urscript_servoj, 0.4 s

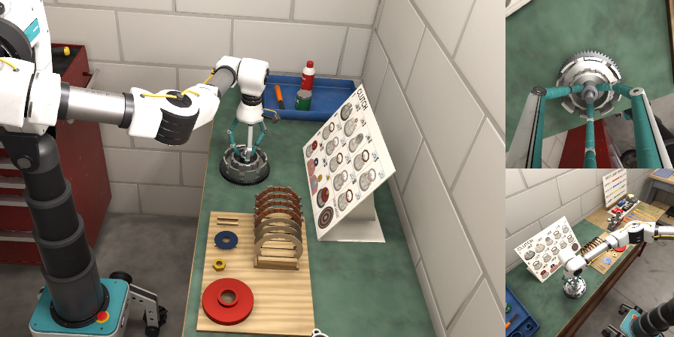R joints 71 -12 -93 63 74 -83 -140, 542 228 58, -3 0 -100, -80 -60 2, 28, tips 0 -20 198, 18 10 198, -18 11 199. Torso joints 499. Base. Camera 531 -932 977, 2 77 -64, 100 2 7
servoj([1.2418, -0.2067, -1.6157, 1.1057, 1.2907, -1.4564, -2.4433])
rq_move(214)
set_thumb([0.000, -0.020, 0.198])
set_index([0.018, 0.010, 0.198])
set_middle([-0.018, 0.011, 0.199])
set_torso([0.499])
set_base([0.000, 0.000, 0.0000])

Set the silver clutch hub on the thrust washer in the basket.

servoj([1.2365, -0.2076, -1.6187, 1.1014, 1.2864, -1.4508, -2.4455])
rq_move(255)
set_thumb([0.000, -0.013, 0.196])
set_index([0.007, 0.004, 0.194])
set_middle([-0.006, 0.004, 0.194])
